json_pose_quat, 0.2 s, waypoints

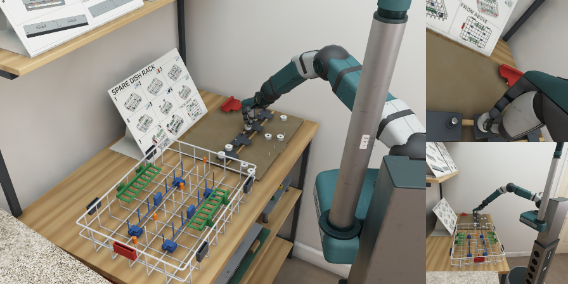R 684 371 54, 3 2 -100, 87 49 4, 0, tips 15 36 124, 16 56 125, 6 44 74. Base. Camera -762 406 998, 81 6 -58, 7 -100 0
{"arm": {"position": [0.684, 0.371, 0.054], "rotation": [0.008, 0.506, 0.862, 0.019], "gripper": 0.000, "thumb": [0.015, 0.036, 0.124], "index": [0.016, 0.056, 0.125], "middle": [0.006, 0.044, 0.074]}, "base": [0.000, 0.000, 0.000]}

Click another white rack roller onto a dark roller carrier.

{"arm": {"position": [0.684, 0.369, 0.046], "rotation": [0.005, 0.505, 0.863, 0.014], "thumb": [0.015, 0.037, 0.124], "index": [0.015, 0.058, 0.126]}}
